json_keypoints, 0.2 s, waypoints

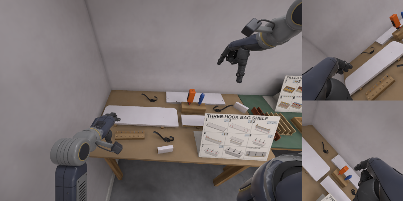R 457 -377 1451, 0 0 -100, 100 0 0, 72, tips 15 -12 123, 15 105 124, 6 43 75, -10 40 67, -21 39 60. L 435 82 1215, 24 -9 -97, -91 33 -26, 96, tips 15 12 123, 21 -106 124, 4 -106 125, -13 -107 122, -28 -104 102. Base. Camera 112 -18 1707, 69 -14 -71, -20 -98 0
{"right": {"points": [457.7, -377.7, 1571.0, 411.6, -377.4, 1451.1, 503.2, -377.4, 1450.9], "thumb": [15.1, -12.3, 123.0], "index": [15.1, 105.4, 123.7], "middle": [6.1, 43.4, 74.5], "ring": [-9.9, 39.8, 66.8], "little": [-21.3, 38.9, 59.6]}, "left": {"points": [405.9, 92.7, 1330.6, 382.6, 101.2, 1199.7, 487.9, 63.0, 1229.8], "thumb": [15.1, 12.0, 123.1], "index": [21.1, -105.7, 124.2], "middle": [4.0, -106.2, 125.3], "ring": [-12.5, -106.9, 121.5], "little": [-28.1, -104.4, 102.2]}, "base": [0.0, 0.0, 0.000]}

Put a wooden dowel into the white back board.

{"right": {"points": [454.6, -376.1, 1572.3, 408.6, -375.9, 1452.4, 500.3, -376.0, 1452.3], "thumb": [14.9, -12.0, 123.1], "index": [15.5, 105.6, 124.2], "middle": [5.7, 43.9, 73.9], "ring": [-9.9, 39.8, 67.0], "little": [-20.7, 38.9, 59.5]}, "left": {"points": [403.4, 93.8, 1331.4, 380.0, 102.4, 1200.5, 485.3, 64.1, 1230.5]}, "base": [41.8, -20.3, 0.074]}
